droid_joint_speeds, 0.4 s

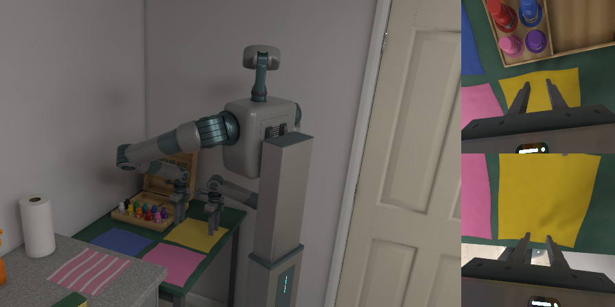R joints -14 -5 -38 116 -13 -108 13, 271 -1 49, 0 -1 -100, 33 -94 1, 42. L joints 66 20 -115 100 -122 64 -68, 456 65 50, 0 0 -100, 33 -94 0, 42. Torso joints 940. Base. Camera -933 1221 1073, 64 -69 -34, -72 -69 6

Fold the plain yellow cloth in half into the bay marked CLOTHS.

[-0.01, 0.02, 0.03, -0.13, 0.05, 0.16, 0.01, 0.67, -0.08, -0.03, -0.01, -0.14, -0.03, -0.07, -0.03, 0.67, 0.000, 0.000, 0.000, 0.000]
